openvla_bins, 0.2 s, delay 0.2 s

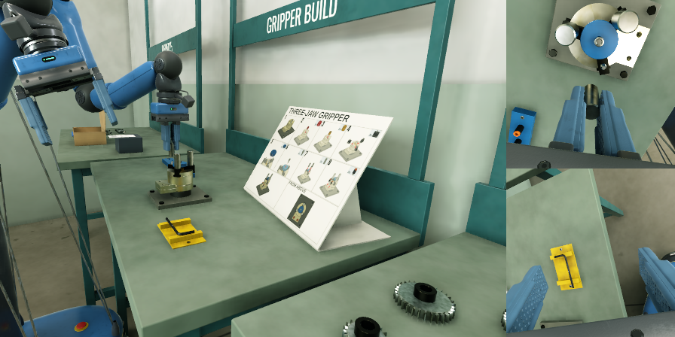R -286 -68 509, 36 93 7, -87 36 -35, 94. L -238 -66 897, -3 97 25, -80 13 -59, 16. Base. Camera 305, 3 -97 -24

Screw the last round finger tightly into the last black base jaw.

128 128 128 128 128 128 255 128 129 126 127 125 128 0 128 128 128
